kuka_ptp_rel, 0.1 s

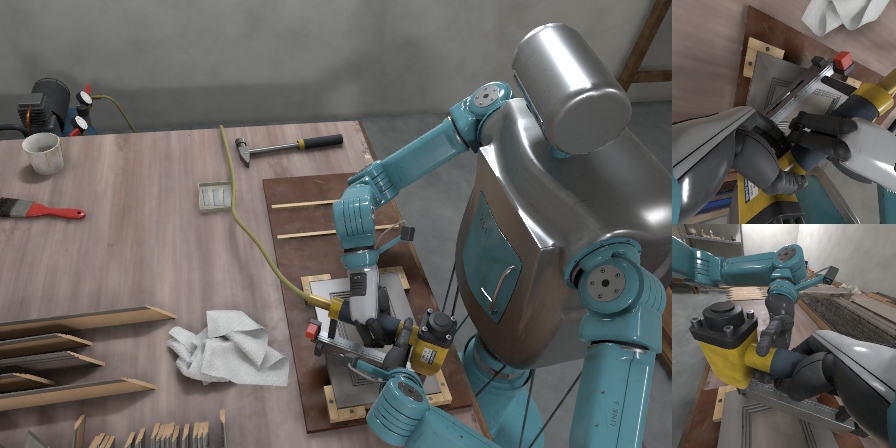R joints 59 4 -53 101 66 -78 28, 379 132 949, -48 28 -83, 55 84 -3, 0, tips 14 44 122, 20 52 122, 5 51 121. L joints 46 56 -39 111 117 -87 103, 358 147 965, -48 -87 1, -3 2 100, 40, tips 16 -11 124, 20 -65 124, 4 -66 122. Torso joints 261. Base. Camera 645 662 1784, -19 -69 -70, -98 19 8

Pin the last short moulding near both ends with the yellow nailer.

L: GRIP(25.0)
L: SET_thumb({thumb_x -0.4, thumb_y 2.8, thumb_z 1.0})
L: SET_index({index_x 0.0, index_y -1.9, index_z 0.5})
L: SET_middle({middle_x 0.0, middle_y -1.7, middle_z 1.0})
